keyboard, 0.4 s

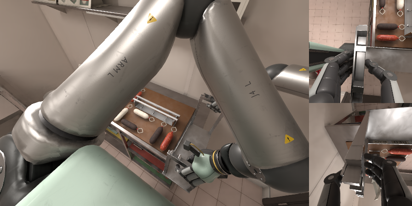R 330 478 447, -25 89 37, -55 18 -82, 17, tips 0 -19 145, 23 16 147, 0 16 147, -23 18 146. L 114 476 129, -40 90 17, 55 9 83, 17, tips 0 18 145, 23 -16 147, 0 -16 147, -23 -16 147. Base. Camera 1589, 0 72 69, 100 0 0

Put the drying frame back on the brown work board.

R> x15 thumb 0 5 0 index 0 -5 0 middle 0 -6 0 ring 0 -4 0 L> x14 thumb 0 -5 0 index 0 5 0 middle 0 5 0 ring 0 5 0
